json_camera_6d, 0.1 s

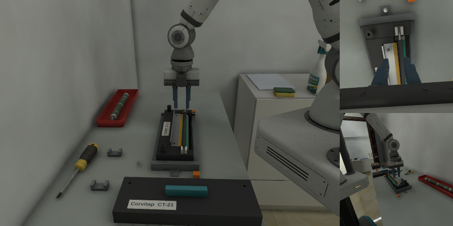R 40 -29 830, 2 91 42, 100 2 -8, 28. Base. Camera 422, -2 -90 -43
{"arm": {"position": [0.040, -0.029, 0.830], "rotation": [0.078, -0.422, 0.903, 0.997, 0.016, -0.079], "gripper": 0.028}, "base": [0.000, 0.000, 0.000]}

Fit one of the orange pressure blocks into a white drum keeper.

{"arm": {"position": [0.063, -0.052, 0.880], "rotation": [0.070, -0.424, 0.903, 0.997, 0.012, -0.072], "gripper": 0.028}, "base": [0.000, 0.000, 0.000]}
